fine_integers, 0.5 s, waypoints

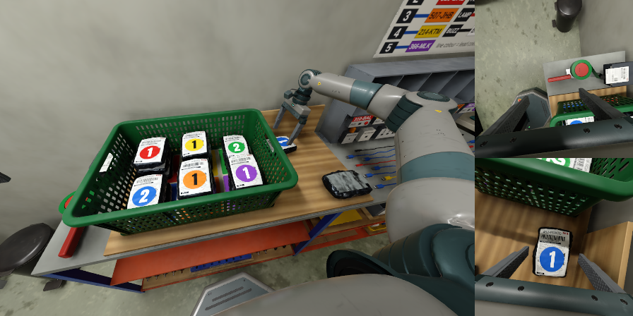R 661 -435 109, 0 26 -97, 100 -1 0, 128. L 443 436 295, 0 0 -100, 99 -12 0, 128. Base. Head -18 46. Camera 131 -25 591, 66 -22 -72, -31 -95 0
66095,-43532,10867,-20905,-20776,-2751,12757,44289,43566,29550,-23491,-20839,-24,12800,0,0,0,-3186,7995

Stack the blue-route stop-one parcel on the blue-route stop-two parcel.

66055,-43718,3696,-20715,-20944,-2715,12757,44304,43567,29536,-23498,-20844,-15,12800,6,-12,2,-3162,8000
